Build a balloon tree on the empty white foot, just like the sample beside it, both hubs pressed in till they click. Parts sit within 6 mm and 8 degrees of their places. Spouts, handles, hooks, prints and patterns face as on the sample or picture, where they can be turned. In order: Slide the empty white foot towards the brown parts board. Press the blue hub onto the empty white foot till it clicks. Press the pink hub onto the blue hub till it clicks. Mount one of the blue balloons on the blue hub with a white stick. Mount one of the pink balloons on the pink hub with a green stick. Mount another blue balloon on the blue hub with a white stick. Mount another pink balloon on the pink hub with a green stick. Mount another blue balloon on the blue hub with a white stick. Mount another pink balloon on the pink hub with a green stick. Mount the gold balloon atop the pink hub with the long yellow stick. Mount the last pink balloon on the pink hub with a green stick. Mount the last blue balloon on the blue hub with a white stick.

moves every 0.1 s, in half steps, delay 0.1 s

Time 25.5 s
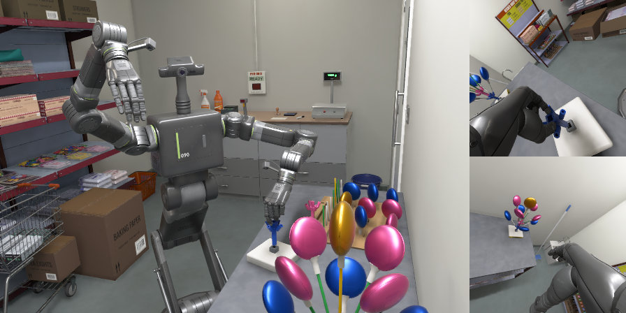C516 R435537484500600501548501412096t515488623i521606624m504606625r487607622l472604602e378543537 L527649549500600500563500578007t515469624i516438625m507455562r489457556l478458551e571601639

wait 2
L498502502
L498506504
L498510504502500500500
L500510502t504478492
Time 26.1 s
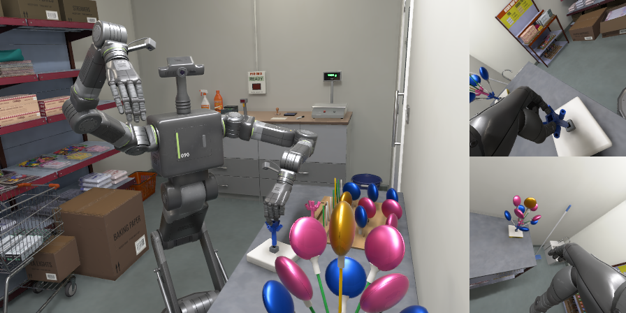C516 R435537484500600501548501412096t515488623i521606624m504606625r487607622l472604602e378543537 L527650550500600500563500578007t515469624i516438625m507455562r489457556l478458551e571602640

L500510502
L498510502
L498512502
L500512502
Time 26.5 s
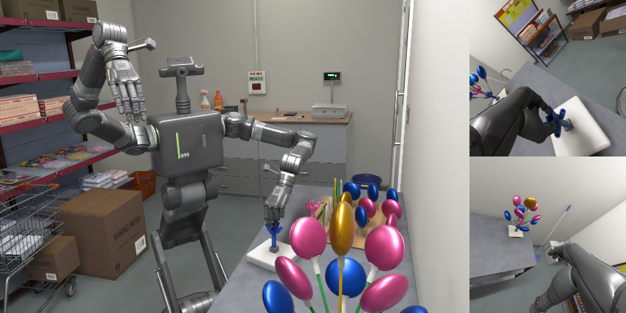C516 R435537484500600501548501412096t515488623i521606624m504606625r487607622l472604602e378543537 L527652550500600500563500578007t516469624i516438625m507455562r489457556l478458551e571603639

L500512502
L500510502
L500508502
L500506502
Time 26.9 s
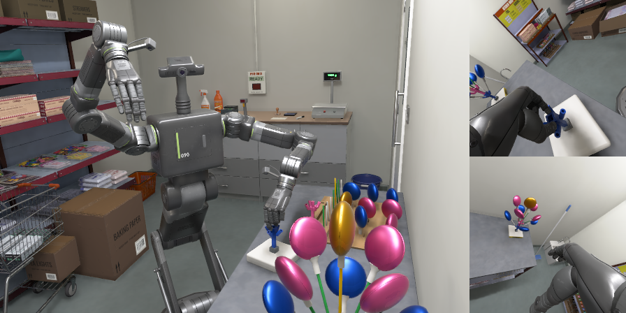C516 R435537484500600501548501412096t515488623i521606624m504606625r487607622l472604602e378543537 L527655550500600501563500578007t516469624i516438625m507455562r489457556l478458551e570604639

L498504502
Le500496498
L500504502
hold
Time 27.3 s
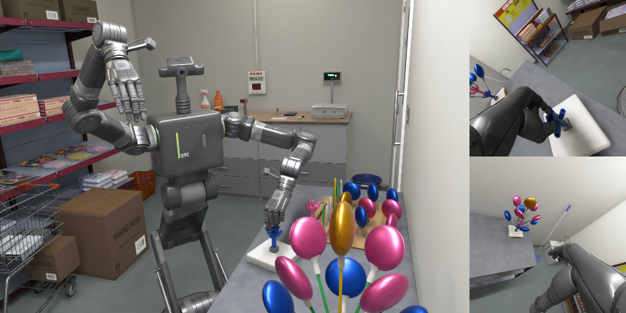C516 R435536484500600501548500412096t515488623i521606624m504606625r487607622l472604602e378543537 L527655550500600500563500578007t516469624i516438625m507455562r489457556l478458551e570603639

hold
L500498502
hold
hold
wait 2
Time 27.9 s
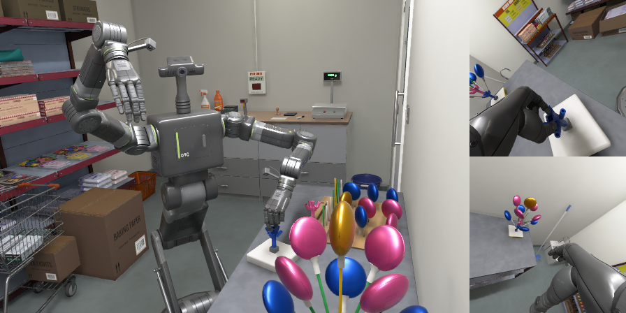C516 R435537484500600501548501412096t515488623i521606624m504606625r487607622l472604602e378543537 L527655549500600500563500578007t516469624i516438625m507455562r489457556l478458551e570603639

hold
L500498502500504500500
L498498502500508500500
hold
L498498502498504500500
hold
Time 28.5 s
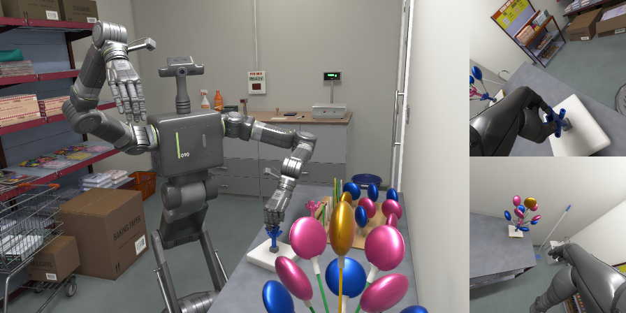C516 R435537484500600501548501412096t515488623i521606624m504606625r487607622l472604602e378543537 L527655549500600501565500576007t516469624i516438625m507455562r489457556l478458551e570603639

hold
L500502502
L500506500
L500510500
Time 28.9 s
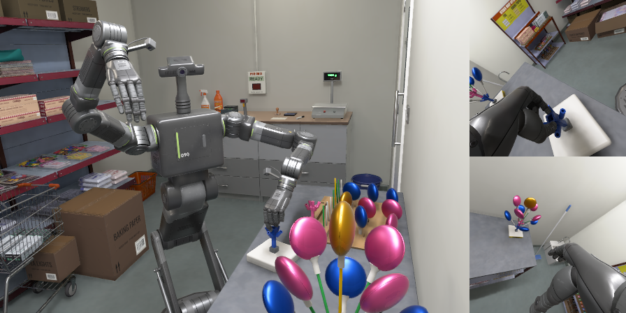C516 R435536484500600501548500412096t515488623i521606624m504606625r487607622l472604602e378543537 L527655549500600500566500575007t516469624i516438625m507455562r489457556l478458551e570604639

L500514502
L500518502
L500522502502502500500
L500524502
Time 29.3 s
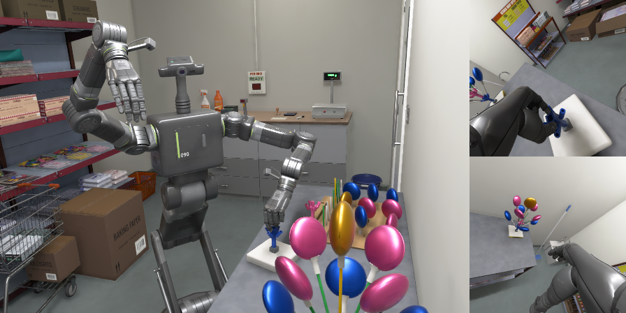C516 R434536484500600500548500412096t515488623i521606624m504606625r487607622l472604602e378543537 L527656549500600499566501575007t516469624i516438625m507455562r489457556l478458551e570604639

L500526502
hold
hold
hold
L500524504
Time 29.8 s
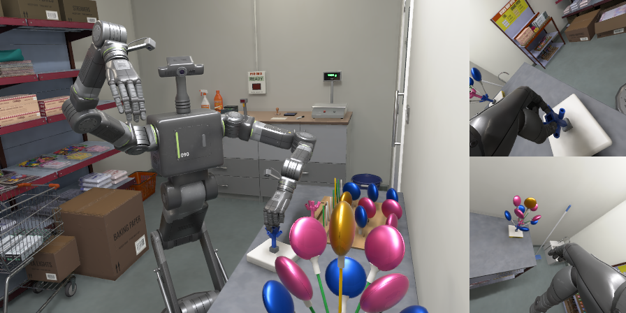C516 R434536484500600500548500412096t515488623i521606624m504606625r487607622l472604602e378543537 L527656549500600499566501575007t517469624i516439624m507455562r489457556l478458551e570604639

L500526504
L500530504
L500534504
L500536504
L500536504
L500538504
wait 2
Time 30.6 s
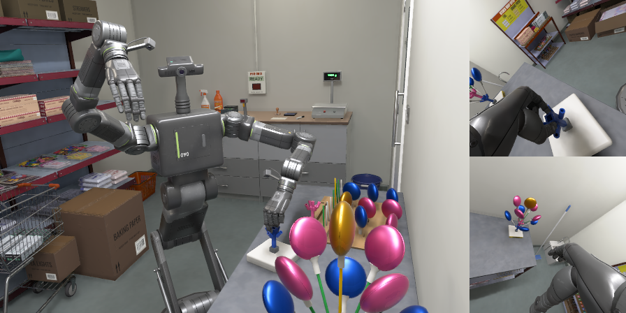C516 R434536485500600500548500412096t515488623i521606624m504606625r487607622l472604602e378543537 L527657549500600499566501575007t517469624i516439624m507455562r489457556l478458551e570605639

L500530504
L500522504
L500514502
L500506502
L500498502
L500492504
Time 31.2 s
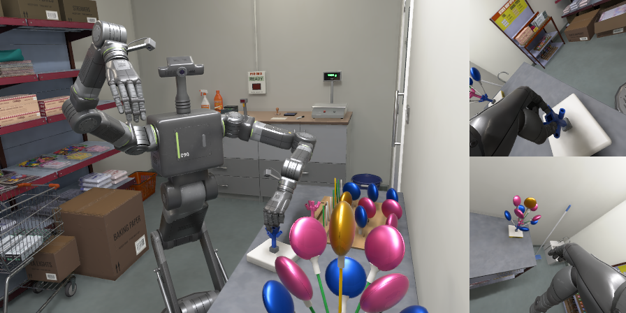C516 R435536484500600501548500412096t515488623i521606624m504606625r487607622l472604602e378543537 L527656549500600500567500575008t517470624i516439624m507455562r489457556l478458551e570604639

hold
L500494502
hold
hold
